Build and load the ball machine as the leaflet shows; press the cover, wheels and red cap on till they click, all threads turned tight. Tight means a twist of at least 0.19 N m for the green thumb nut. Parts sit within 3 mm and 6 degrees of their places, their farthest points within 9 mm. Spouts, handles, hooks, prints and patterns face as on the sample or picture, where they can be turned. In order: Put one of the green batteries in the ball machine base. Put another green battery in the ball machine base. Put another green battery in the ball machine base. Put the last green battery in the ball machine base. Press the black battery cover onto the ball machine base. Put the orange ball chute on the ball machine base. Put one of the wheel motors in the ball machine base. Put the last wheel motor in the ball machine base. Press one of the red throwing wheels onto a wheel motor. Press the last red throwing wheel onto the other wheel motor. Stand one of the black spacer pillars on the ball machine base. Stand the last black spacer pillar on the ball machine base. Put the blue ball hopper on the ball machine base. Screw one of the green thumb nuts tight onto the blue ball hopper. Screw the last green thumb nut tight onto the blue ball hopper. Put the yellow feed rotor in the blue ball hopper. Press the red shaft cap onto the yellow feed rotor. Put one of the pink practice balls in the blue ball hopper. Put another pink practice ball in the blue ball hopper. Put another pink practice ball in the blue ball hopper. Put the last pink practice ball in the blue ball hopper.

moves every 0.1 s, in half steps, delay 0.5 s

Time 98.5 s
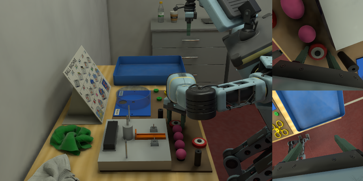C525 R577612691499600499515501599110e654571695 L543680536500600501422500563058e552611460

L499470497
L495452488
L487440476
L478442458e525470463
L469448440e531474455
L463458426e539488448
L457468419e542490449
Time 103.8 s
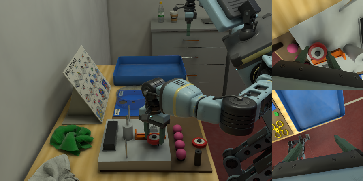C525 R577612691499600499515501599110e654571695 L516665486499600500422500563057e573608434

hold
hold
hold
L500500500
hold
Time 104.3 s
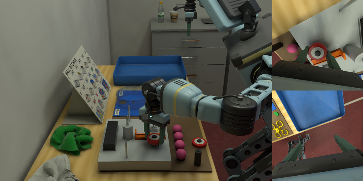C525 R577612691499600499515501599110e654571695 L516664486500600500422500563057e573608434

hold
hold
L500500500500500500510
L500500500500500500509
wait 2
L500496500
L502486501
L504474500
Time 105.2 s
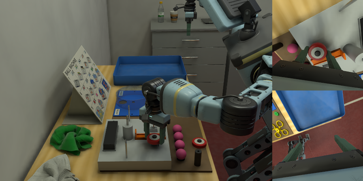C525 R577612691499600499515501599110e654571695 L516664486499600500422500563067e573608434

L516462499
L532456498501502498505
L555464496
L574480494
L588496494
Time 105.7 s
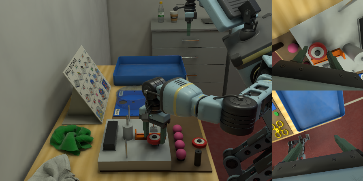C525 R577612691499600499515501599110e654571695 L516662486499600500422499563066e574607433

L595508493
L599514493
L595516493
L583520494
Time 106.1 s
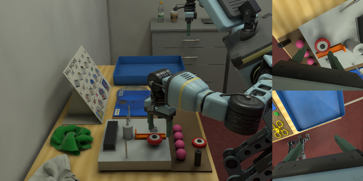C525 R577612692499600499515501599110e654571695 L525655485500600500422500563071e580606429

L567524495
L544526497
L525524499
L511516501
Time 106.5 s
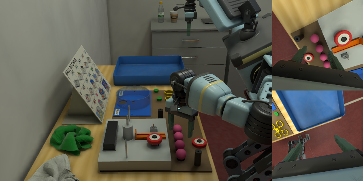C525 R577612691499600499515501599110e654571695 L545656483499600500422499563071e594609421

L503508499
hold
hold
hold
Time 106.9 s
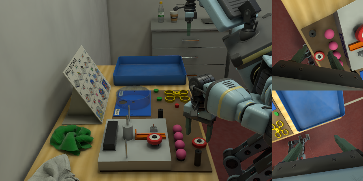C525 R577612691499600499515501599110e654571695 L558661482500600500422500563071e603611418

B500497500
B499490500
B499482500
B499475500
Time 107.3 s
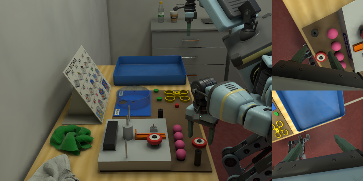C525 R577612691499600499515501599110e654571695 L559663482500600501422500563071e603612418

B498471500
L499500502 B498472500
B499476500
B499482500
B499491500
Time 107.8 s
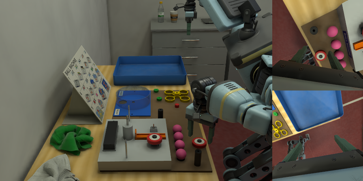C525 R578611696499600499515501599110e655571701 L560663487500600501422500563071e604612425

hold
L500502496500500500500
hold
hold
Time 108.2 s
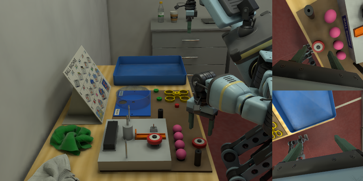C525 R581612708499600499515501599110e658571712 L562662498500600500422500563071e606612435

hold
hold
hold
L500514500
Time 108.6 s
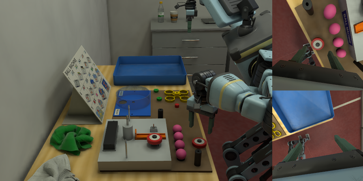C525 R581611709499600499515501599110e658571712 L562663499500600500422500563071e607612436

L499530502
L501548503
L501558503
L502558501
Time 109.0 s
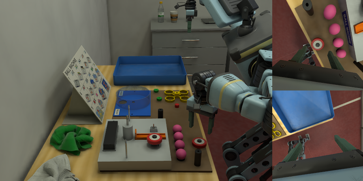C525 R581612709499600499515501599110e658571712 L562663499500600500422500563071e607612436

L500548500
L500532500
L500516500
L500506500
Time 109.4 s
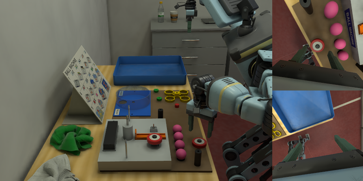C525 R581612709499600499515501599110e658571712 L563670500500600500423500563071e606613436

hold
hold
L500500500500500500479
hold
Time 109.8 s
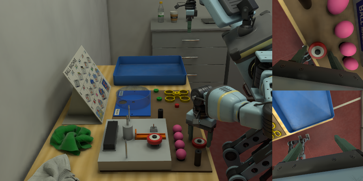C525 R581612709499600499515501599110e658571712 L563679500500600500423500563071e606614436

hold
hold
hold
L500500500500500500492
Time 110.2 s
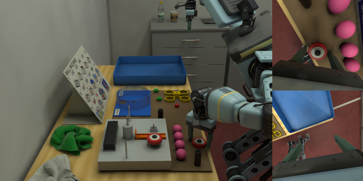C525 R581612709499600499515501599110e658571712 L563680500500600500423500563064e606614436

L499498502
L497486501
L493472501
L482456505
L465446508
L446444511
L428450516
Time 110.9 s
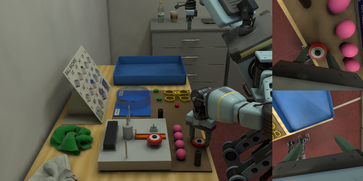C525 R581612709499600499515501599110e658571712 L562679500500600500423500563057e605614436

L415460519e431482528
L411466519e430480535
L408472520e432482538
L408476520
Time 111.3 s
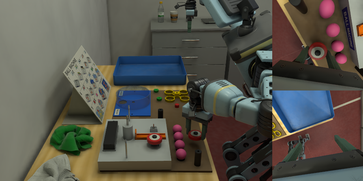C525 R581612709499600499515501599110e658571712 L555668502500600500423500563057e600612438

L411482519
L419490516
L436500513
L458506508
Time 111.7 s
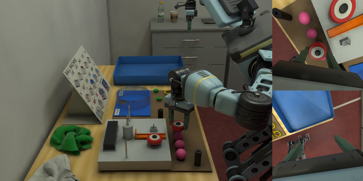C525 R581612709499600499515501599110e658571712 L536660506501600500423500563057e585609446

L478508505
hold
L498502499
L500502500
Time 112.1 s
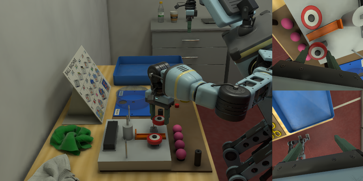C525 R581612709499600499515501599110e658571712 L519658510501600500423501563057e573608455

hold
hold
hold
hold
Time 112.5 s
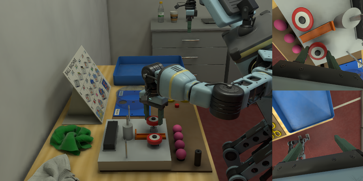C525 R581612709499600499515501599110e658571712 L516659511500600500423500563057e571608456

L501504498
L501506498
L500510500
L500510500
L500512500
L500512500
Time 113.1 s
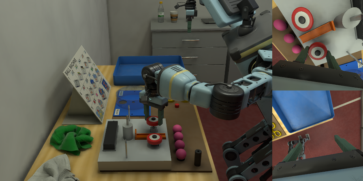C525 R581612709499600499515501599110e658571712 L516660511500600500422500563057e571608456

L500512500e500496500
L500510500
L500510500
L500510500
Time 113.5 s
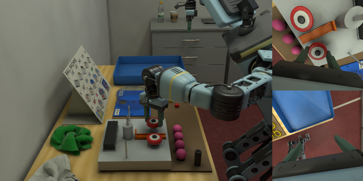C525 R581612709499600499515501599110e658571712 L516662511500600500422500563057e571609456

hold
hold
hold
L500510500
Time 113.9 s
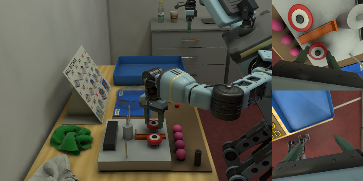C525 R581612709499600499515501599110e658571712 L516664511500600500423500563057e571609456

L500516500
L500520500
L500524500
L500528500
L500532500
L500538500
L501542498
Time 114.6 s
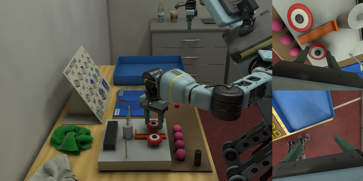C525 R581612709499600499515501599110e658571712 L516664511499600500422500563057e571609456

L501548498
L501552498
L498502499
hold
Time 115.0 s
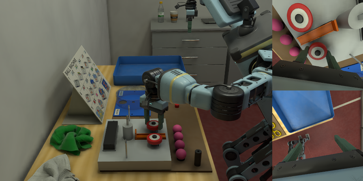C525 R582612709499600499515501599110e658571712 L516664511499600500422500563057e571609456

hold
hold
hold
hold
